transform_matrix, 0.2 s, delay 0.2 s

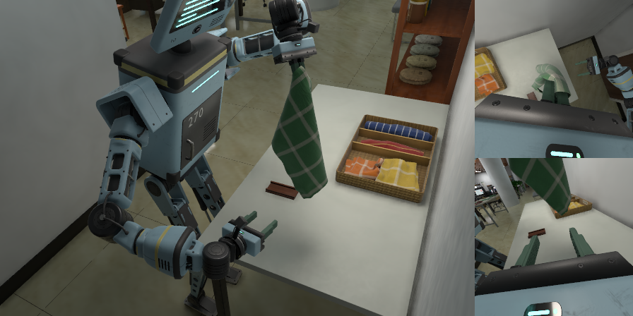R 464 -293 1013, 17 97 -17, 99 -16 4, 60. L 485 -62 1333, 41 -36 -84, -57 -82 7, 2. Base. Camera 811 -992 1825, -41 69 -60, 88 47 -7
right matrix: -0.013 0.986 0.168 0.464 0.170 -0.163 0.972 -0.293 0.985 0.042 -0.165 1.013; gripper: 0.060
left matrix: 0.708 -0.574 0.411 0.485 -0.452 -0.816 -0.361 -0.062 0.542 0.070 -0.837 1.333; gripper: 0.002
base: 0.000 0.000 0.000

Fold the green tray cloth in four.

right matrix: -0.014 0.986 0.168 0.464 0.170 -0.163 0.972 -0.294 0.985 0.042 -0.165 1.013
left matrix: 0.816 -0.380 0.435 0.488 -0.257 -0.914 -0.315 -0.063 0.517 0.146 -0.843 1.334; gripper: 0.000
